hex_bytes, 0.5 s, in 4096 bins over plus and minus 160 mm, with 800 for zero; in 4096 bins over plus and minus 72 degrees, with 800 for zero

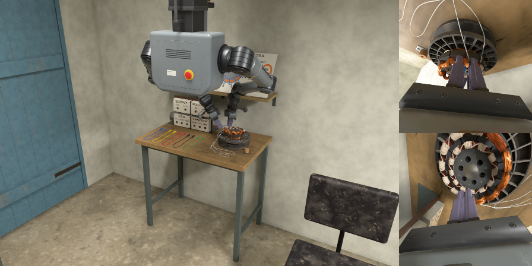R 205 726 1955, -5 94 33, 11 34 -93, 3. L 139 738 1953, 48 88 3, -6 0 100, 14. Base. Camera 869, 0 37 93, 100 0 0

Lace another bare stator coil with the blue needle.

800800800800800800CA8800800800800800800FFF800800800
